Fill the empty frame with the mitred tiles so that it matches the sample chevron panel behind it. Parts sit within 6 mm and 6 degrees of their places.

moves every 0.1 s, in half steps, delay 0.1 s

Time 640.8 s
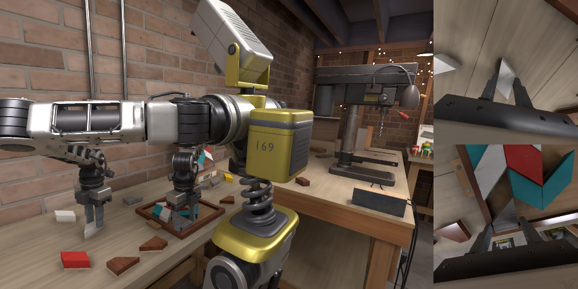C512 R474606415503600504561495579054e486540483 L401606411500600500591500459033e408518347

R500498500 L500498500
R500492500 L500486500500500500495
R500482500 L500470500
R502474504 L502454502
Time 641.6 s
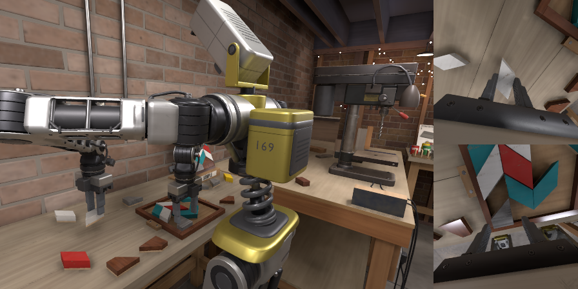C512 R475599420503600504558495581067e489535490 L404594414500600500593500462033e407513348

R522488597498476500500 L553486580500484500500e489490578
R524492603498474500500 L557492584500484500500
R524494605498474500500 L559494584500484500500
R524496605498476500500 L559496584500482500500
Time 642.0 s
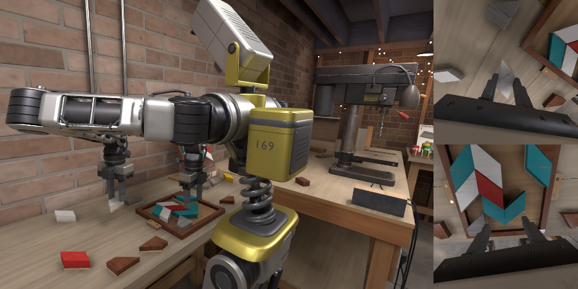C512 R480596442502600503542497591067e504528510 L416592432500600500596500473033e406513367

R524498605500476500500 L557498584502482500500
R526502605500474500500 L559502584502484500500
R524506603498474500500 L559504584502484500500e524506591
R524508603498474500500 L557508584500482500500e532504593
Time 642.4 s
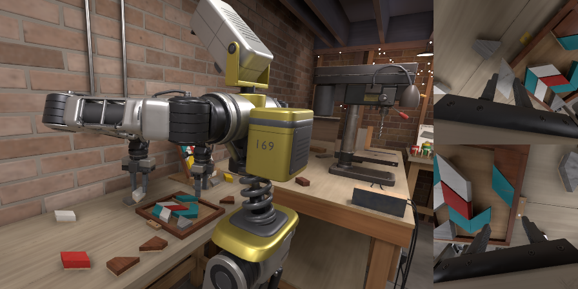C512 R484596462501600502526498596067e521523520 L427591448500600500599500485033e408514382

R524508601498474500500e597476522 L555510582500482500500e537512587
R522508589500478500500e581480513 L549512570502486500500
R517508571500482500500e560488506 L540514556502490500500
R512506548500488500500 L528510539502492500500
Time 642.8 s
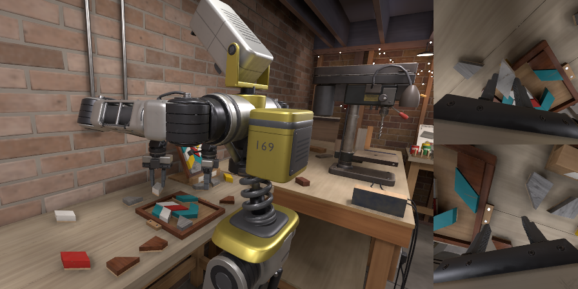C512 R490598486500600500507500600067e546518526 L441594467500600500600500499033e418518404

R505504528500492500500 L515504521
R502502512 L506500510500498500500
hold
hold
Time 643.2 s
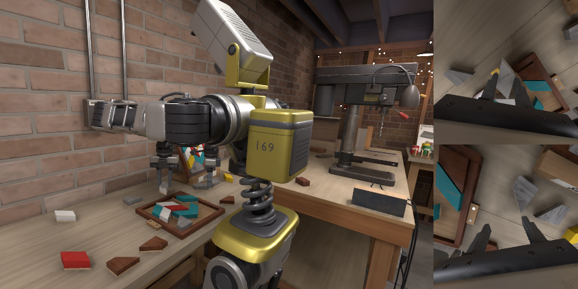C512 R491599491500600500501500600067e549518526 L444595471500600500600500502033e420518407

hold
B499500500
B491500500
B476500500
L502498498 B461500500
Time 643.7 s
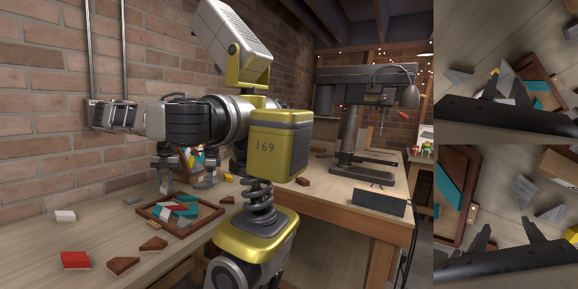C512 R493599490500600500501500600067e552518523 L445595470500600500600500502033e423518404

B451500499
B449500499
B453500499
B464500500
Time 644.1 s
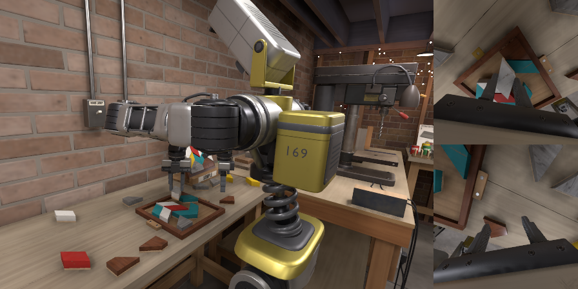C512 R510599476500600500502500600067e570518510 L463595457500600500600500502033e440519391

B479500500
hold
hold
hold
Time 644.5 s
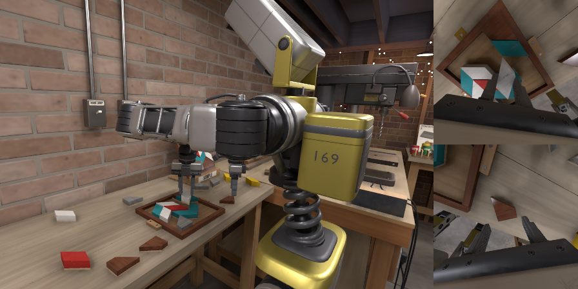C512 R517599471500600500502500600067e574518506 L469595452499600500600501501033e445518387

hold
hold
hold
hold
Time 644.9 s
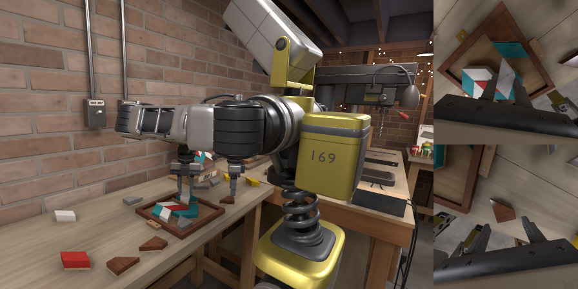C512 R516599472500600500502500600067e574518507 L468595452500600500600500502033e444519388

R498506500500498500500 L498506500
R498514500 L496514500500498500500
R498522502500498500500 L498520498
R498526502 L500520494
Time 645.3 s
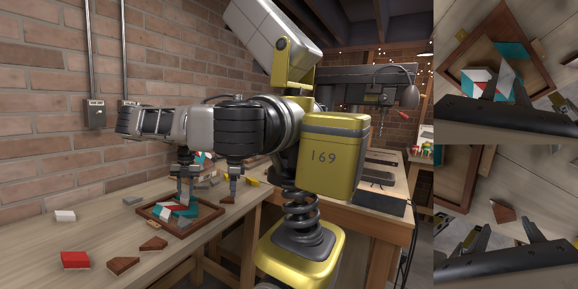C512 R516601472500600500501500600067e573519506 L468597452500600500600500502033e445519388

R500528500 L500520494
R500526500 L500520498
R500518500 L502522500
R500512498 L504522498
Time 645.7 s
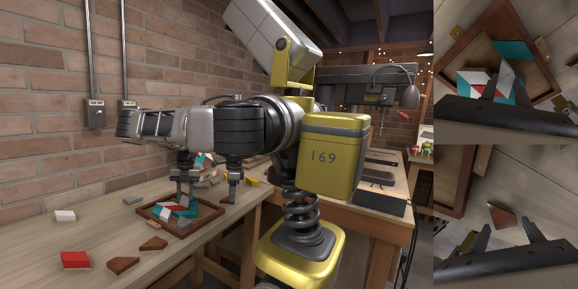C512 R516607472500600500500500600067e572521506 L468602452500600500600500502033e445522388

R500506500 L506516498
R500504500500500500478 L504508498500500500510
L502502500500500500504
L502500500
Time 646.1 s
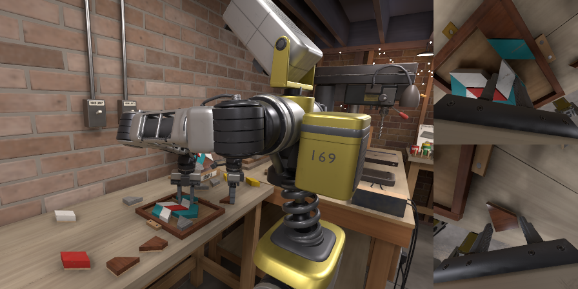C512 R516608472500600500500500600048e571522506 L469604451500600500600500502043e445524388

hold
R500496500 L500498500
R500484500500500500495 L500492500
R500470500 L500486500
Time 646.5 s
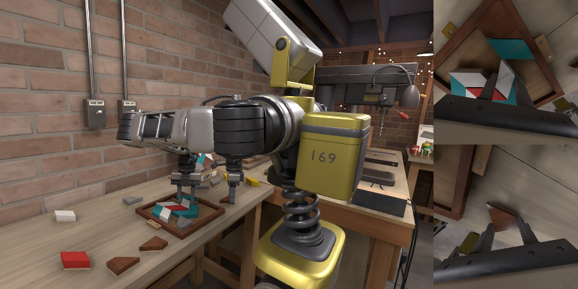C512 R516607472500600500500500600048e571522506 L469604451500600500600500502037e445524388

R498456498 L500480496
R496450494500504500500 L498476488500504500530
R489460484500512500500 L493478466500510500500
R481474473500520500500e468486499 L486482441500516500500
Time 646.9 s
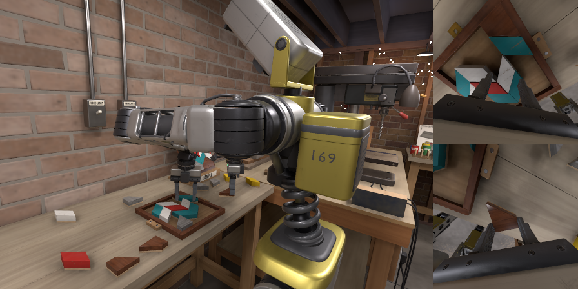C512 R515597470500600500505500600048e572518506 L469599448500600500600500499067e442520385

R468484459500528500500 L481488413500524500500
R462492449500534500500 L476490395500528500500
R462496445500536500500 L476494389498530500500
R462500445500538500500 L477500387498532500500
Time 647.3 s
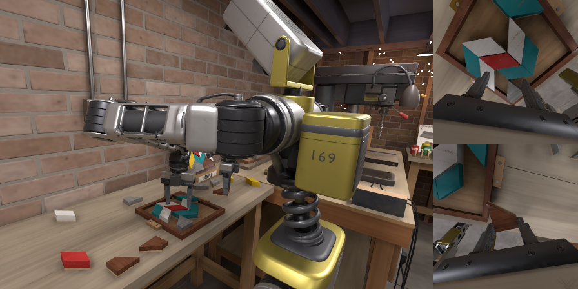C512 R507595460500600500528500596048e559518505 L464597426499600500598501479067e434516366

R462502445500538500500 L475504387498532498500
R462504445498536500500 L476508389498530498500e488486394
R466508453500532500500 L480510403500526500500
R475510463500526500500 L485508423500522500500
